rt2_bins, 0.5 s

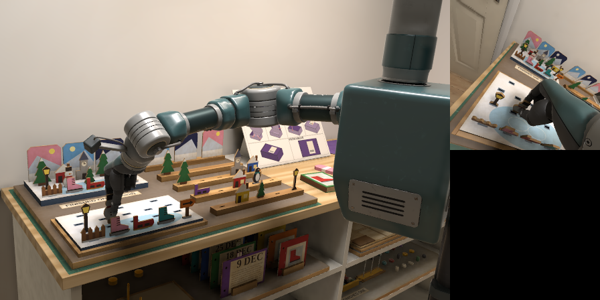R 601 103 882, 7 7 -100, 90 -43 3, 0, tips 15 40 124, 16 54 125, 7 45 62, -10 43 56, -22 42 51. Base. Camera -88 752 1280, 51 -82 -27, -84 -54 6

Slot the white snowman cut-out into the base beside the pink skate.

0 127 128 122 134 126 131 255 128 128 128 128 128 128 128 128 128 128 128 128 128 128 128 128 128 128
